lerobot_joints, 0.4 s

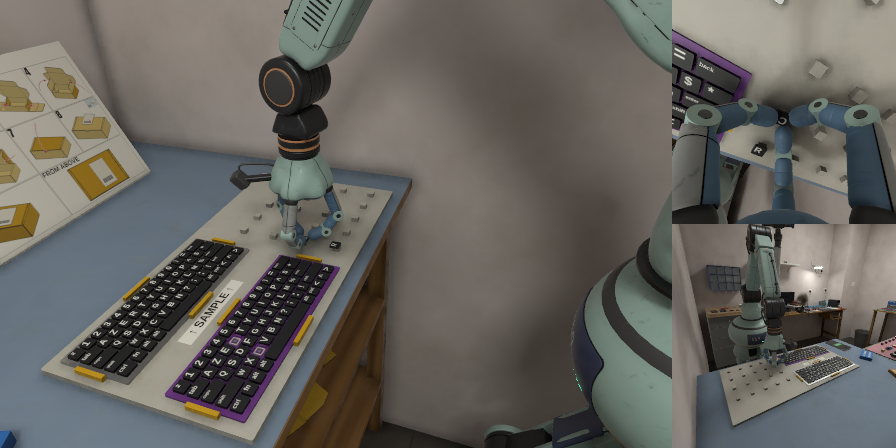R joints 8 34 106 3 31 79, 459 -71 16, 1 0 -100, 1 -100 0, 13, tips 0 -16 132, 13 7 133, -12 6 133. Torso joints 249. Base. Camera 180 513 435, 31 -80 -52, -94 -35 -2
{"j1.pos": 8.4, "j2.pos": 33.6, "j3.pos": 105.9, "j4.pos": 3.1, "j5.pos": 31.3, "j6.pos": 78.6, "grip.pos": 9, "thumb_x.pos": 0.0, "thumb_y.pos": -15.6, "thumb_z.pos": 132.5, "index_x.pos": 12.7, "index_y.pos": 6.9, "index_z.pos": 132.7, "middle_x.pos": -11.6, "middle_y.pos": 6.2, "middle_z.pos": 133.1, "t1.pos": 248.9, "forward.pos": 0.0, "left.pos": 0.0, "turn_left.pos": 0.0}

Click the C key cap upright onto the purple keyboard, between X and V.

{"j1.pos": 8.4, "j2.pos": 32.8, "j3.pos": 106.0, "j4.pos": 3.0, "j5.pos": 31.9, "j6.pos": 78.7, "grip.pos": 0, "thumb_x.pos": 0.0, "thumb_y.pos": -11.7, "thumb_z.pos": 130.4, "index_x.pos": 6.8, "index_y.pos": 3.9, "index_z.pos": 128.7, "middle_x.pos": -6.1, "middle_y.pos": 3.7, "middle_z.pos": 129.4, "t1.pos": 248.9, "forward.pos": 0.0, "left.pos": 0.0, "turn_left.pos": 0.0}
